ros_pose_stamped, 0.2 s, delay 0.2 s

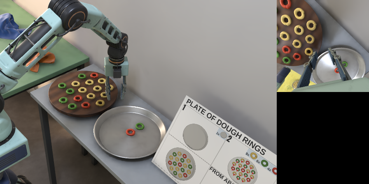R 582 14 84, 0 -1 -100, 81 -59 0, 46. Base. Camera -238 -874 1110, 57 52 -64, 71 -70 6
pose: {position: {x: 0.5819, y: 0.0136, z: 0.0842}, orientation: {x: 0.892, y: 0.451, z: -0.004, w: 0.004}}
gripper: {position: 0.0460}
base: {forward: 0.0000, left: 0.0000, turn_left: 0.000}

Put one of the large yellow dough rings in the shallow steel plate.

pose: {position: {x: 0.5814, y: 0.0825, z: 0.0718}, orientation: {x: 0.875, y: 0.484, z: -0.002, w: 0.004}}
base: {forward: 0.0000, left: -0.0002, turn_left: 0.000}
